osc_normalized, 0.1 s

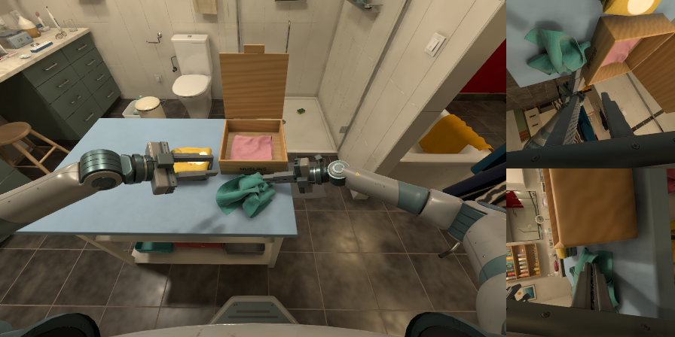R 584 -53 35, 17 92 -35, -27 -29 -92, 2. L 513 126 196, 45 -76 -47, 89 34 30, 40. Base. Head 0 50. Camera 132 0 639, 64 0 -77, 0 -100 0

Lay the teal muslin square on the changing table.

[0.000, 0.000, 0.000, 0.000, 0.000, 0.000, 0.95, 0.000, 0.000, 0.000, 0.000, 0.000, 0.000, 0.37, 0.000, 0.000, 0.000, 0.000, 0.000]
